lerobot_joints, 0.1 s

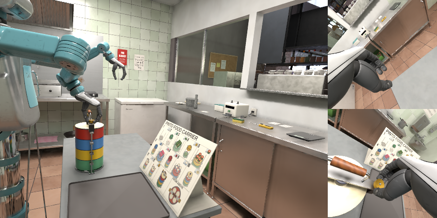R joints 87 35 -112 131 39 -94 124, 377 -147 1056, -1 1 -100, 94 -35 -1, 19, tips 15 29 124, 24 64 125, 7 63 125. L joints 80 38 -55 84 54 -87 35, 598 250 1258, 0 0 -100, -100 0 0, 28, tips 15 -25 125, 21 -68 126, 4 -69 125. Torso joints 469. Base. Camera 273 -1104 1279, 45 88 -16, 89 -45 6
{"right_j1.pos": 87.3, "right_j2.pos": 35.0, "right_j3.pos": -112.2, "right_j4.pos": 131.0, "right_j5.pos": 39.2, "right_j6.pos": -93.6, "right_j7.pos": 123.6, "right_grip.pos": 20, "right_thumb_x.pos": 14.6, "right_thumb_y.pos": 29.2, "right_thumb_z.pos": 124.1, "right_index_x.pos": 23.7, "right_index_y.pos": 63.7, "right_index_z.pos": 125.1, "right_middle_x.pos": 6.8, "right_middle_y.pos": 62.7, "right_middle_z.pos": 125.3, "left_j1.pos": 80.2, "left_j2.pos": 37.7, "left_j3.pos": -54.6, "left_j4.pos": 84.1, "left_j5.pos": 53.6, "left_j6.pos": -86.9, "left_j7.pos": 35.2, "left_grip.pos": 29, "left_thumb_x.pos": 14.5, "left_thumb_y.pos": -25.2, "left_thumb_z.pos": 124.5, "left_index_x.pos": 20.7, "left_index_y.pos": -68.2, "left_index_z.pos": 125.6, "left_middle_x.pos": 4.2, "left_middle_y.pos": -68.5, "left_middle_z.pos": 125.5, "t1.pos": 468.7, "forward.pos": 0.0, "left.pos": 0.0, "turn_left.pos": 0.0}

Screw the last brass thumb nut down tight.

{"right_j1.pos": 84.6, "right_j2.pos": 26.4, "right_j3.pos": -107.3, "right_j4.pos": 122.3, "right_j5.pos": 53.0, "right_j6.pos": -107.6, "right_j7.pos": 146.4, "right_grip.pos": 5, "right_thumb_x.pos": 17.5, "right_thumb_y.pos": 45.3, "right_thumb_z.pos": 119.4, "right_index_x.pos": 22.3, "right_index_y.pos": 55.6, "right_index_z.pos": 122.5, "right_middle_x.pos": 6.3, "right_middle_y.pos": 55.1, "right_middle_z.pos": 122.1, "left_j1.pos": 80.2, "left_j2.pos": 37.7, "left_j3.pos": -54.6, "left_j4.pos": 84.0, "left_j5.pos": 53.6, "left_j6.pos": -86.8, "left_j7.pos": 35.1, "left_grip.pos": 30, "left_thumb_x.pos": 14.7, "left_thumb_y.pos": -24.7, "left_thumb_z.pos": 124.5, "left_index_x.pos": 20.7, "left_index_y.pos": -68.3, "left_index_z.pos": 125.6, "left_middle_x.pos": 4.2, "left_middle_y.pos": -68.7, "left_middle_z.pos": 125.5, "t1.pos": 468.7, "forward.pos": -0.2, "left.pos": -0.1, "turn_left.pos": 0.0}
